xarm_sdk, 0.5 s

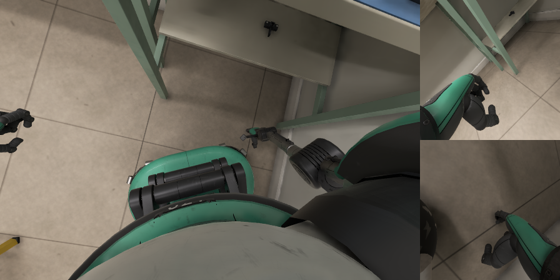R 186 -373 57, -64 -6 -77, 77 -13 -63, 84, tips 17 28 107, 24 133 108, 4 120 123, -9 40 66, -21 39 60. L 379 368 480, 0 0 -100, -77 64 -1, 16, tips 17 -25 106, 17 -69 108, 7 -44 74, -10 -40 66, -21 -39 59. Base. Head -15 59. Camera 262 -17 942, -1 -13 -99, -22 -97 13
right.set_servo_cartesian([185.5, -373.0, 57.4, -140.8, 7.4, 86.4])
right.set_gripper_position(745)
right.move_thumb(17.5, 27.5, 106.6)
right.move_index(23.5, 133.1, 107.6)
right.move_middle(4.0, 120.2, 122.9)
right.move_ring(-9.5, 39.8, 65.8)
right.move_little(-21.4, 39.3, 59.8)
left.set_servo_cartesian([378.9, 368.0, 479.6, -179.7, 0.0, -129.9])
left.set_gripper_position(139)
left.move_thumb(17.2, -25.5, 106.1)
left.move_index(17.0, -68.6, 107.6)
left.move_middle(6.5, -43.8, 74.0)
left.move_ring(-9.9, -39.9, 66.1)
left.move_little(-21.3, -39.2, 59.5)
base.move(0.0, 0.0, 0.0)
head.move(-15.0, 58.7)

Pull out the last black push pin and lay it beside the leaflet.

right.set_servo_cartesian([185.8, -372.7, 63.8, -140.7, 7.3, 86.4])
right.set_gripper_position(724)
right.move_thumb(16.8, 28.1, 106.7)
right.move_index(22.9, 125.7, 113.4)
right.move_middle(6.8, 122.5, 122.0)
right.move_ring(-9.5, 39.7, 65.7)
right.move_little(-21.3, 39.3, 59.9)
left.set_servo_cartesian([379.0, 367.9, 479.7, -179.7, 0.0, -129.9])
left.set_gripper_position(138)
left.move_thumb(17.1, -25.7, 106.1)
left.move_index(17.0, -68.5, 107.6)
left.move_middle(6.5, -43.8, 73.4)
left.move_ring(-10.0, -39.8, 66.1)
left.move_little(-21.0, -39.2, 59.5)
base.move(-0.1, 0.0, 0.0)
